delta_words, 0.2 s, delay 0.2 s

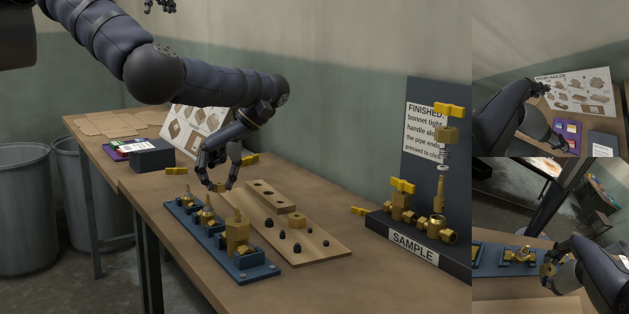R -45 366 987, -5 100 -9, -100 -4 2, 20, tips 16 28 124, 24 63 125, 6 63 125, -10 43 56, -22 42 51. L -215 21 1491, 0 100 0, -48 0 -88, 96, tips 15 12 123, 21 -106 124, 4 -106 125, -13 -107 122, -28 -104 102. Base. Camera 448, -1 30 95, 100 3 0

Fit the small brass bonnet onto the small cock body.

R left 31 up 5 away 20 tipnear 1 ccw 27 close 15t500520494i499492498m500489495r499500500l500500500 L right 0
